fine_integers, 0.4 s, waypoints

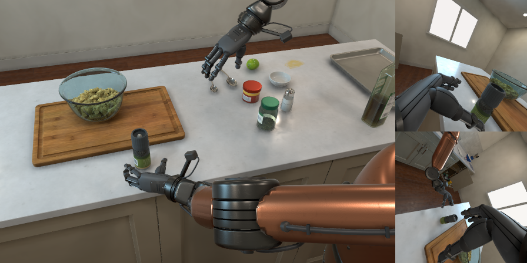R 561 -156 296, 22 -1 -98, 34 94 7, 81, tips 13 -10 103, 18 89 104, 3 90 105, -11 90 102. L 667 63 93, 69 -66 -29, -70 -72 -1, 81, tips 13 10 103, 18 -89 104, 3 -90 105, -11 -90 102. Camera 250 555 765, 36 -66 -66, -87 -49 2
56106,-15616,29560,5186,28755,476,8060,1252,-1034,10329,1774,8898,10428,331,8962,10528,-1054,8990,10218,66683,6318,9349,20571,-8372,15270,8060,1262,1032,10331,1774,-8901,10426,337,-8950,10525,-1055,-9012,10209

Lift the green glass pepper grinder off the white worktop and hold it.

56133,-15511,29402,4424,28806,494,8060,1251,-1032,10330,1776,8896,10428,329,8961,10529,-1056,8987,10219,67107,5779,7804,20447,-8148,15463,8060,1259,1027,10332,1776,-8898,10428,337,-8947,10526,-1057,-9014,10208
